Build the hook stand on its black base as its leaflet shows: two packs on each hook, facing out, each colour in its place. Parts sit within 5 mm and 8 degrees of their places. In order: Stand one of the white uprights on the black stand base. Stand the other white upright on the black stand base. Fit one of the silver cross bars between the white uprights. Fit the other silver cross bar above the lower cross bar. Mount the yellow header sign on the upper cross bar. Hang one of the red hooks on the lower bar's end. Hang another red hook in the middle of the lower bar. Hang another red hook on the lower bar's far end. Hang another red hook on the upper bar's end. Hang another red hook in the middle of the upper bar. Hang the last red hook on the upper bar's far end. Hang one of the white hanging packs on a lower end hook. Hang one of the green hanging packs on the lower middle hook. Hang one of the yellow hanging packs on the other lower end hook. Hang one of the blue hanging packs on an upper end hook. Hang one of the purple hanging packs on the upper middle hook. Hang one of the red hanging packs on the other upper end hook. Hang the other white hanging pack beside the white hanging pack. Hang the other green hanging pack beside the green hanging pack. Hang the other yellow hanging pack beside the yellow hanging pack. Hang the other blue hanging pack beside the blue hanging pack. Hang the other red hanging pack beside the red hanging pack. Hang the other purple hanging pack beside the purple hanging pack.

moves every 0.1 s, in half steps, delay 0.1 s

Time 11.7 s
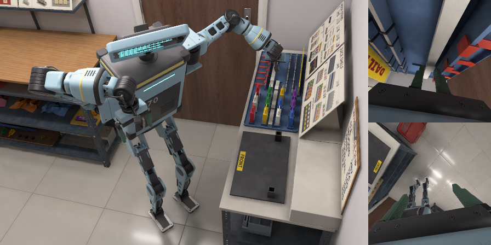C545 R427761500500600499420500440110e352704517 L605858721517579558405498531026e535769702

L506526518
L505522516e507510492
L503514510
hold
hold
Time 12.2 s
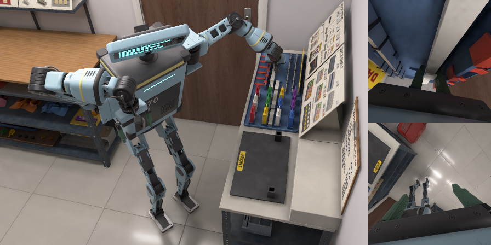C545 R427761500500600499420500440110e352705517 L607864725517579559405498531026e538771699

L500498500500500500474
hold
L500500500
hold
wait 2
R477500490500510500500e477514493 L500474500
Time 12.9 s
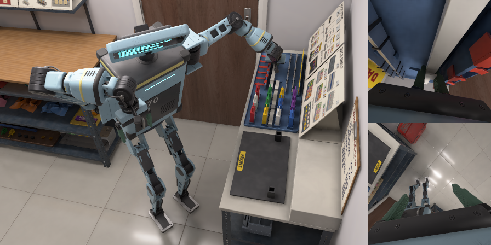C545 R427761500500600499420500440110e352705517 L607864725517579558405499530020e538771699

R451500479500520500500 L498442501
R424500470500528500500 L496412501
R409500463500534500500 L497396500499498498500
R405500464500538500500 L500390493e456482531
R404500470498538501500 L495396481496496498500
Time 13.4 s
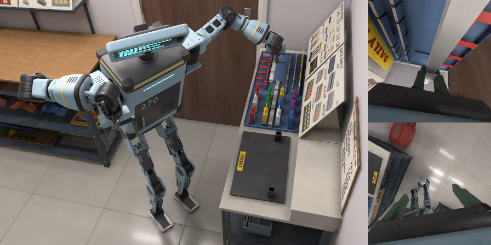C545 R411761493501600499408500460110e340711518 L606844725518579558405499530020e531767705

R403500475500538503500 L493414458491492494500
R404500480501538502500 L489434433486490491500
R402500484500538500500 L484458409483486488500
R400500491498538501500e445534547 L481478396479484486500e497510502
R399500496500538503500e458498577 L482490391478484484500e503516500
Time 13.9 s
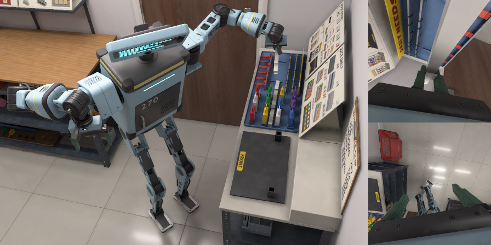C545 R385762487501600499400501494110e321726522 L604826708520584551403510521020e524764709

R400496503500538503500e465488587 L482496391478484484500e508514497
R405496507500536503500e467502575 L483500388476484485500e514512492
R412498507500532503500e473512561 L480498387476484485500e517512489
R432500504498524501500 L480494387478484484500e520512487
R454498502498516501500 L480492387478484484500e524510485
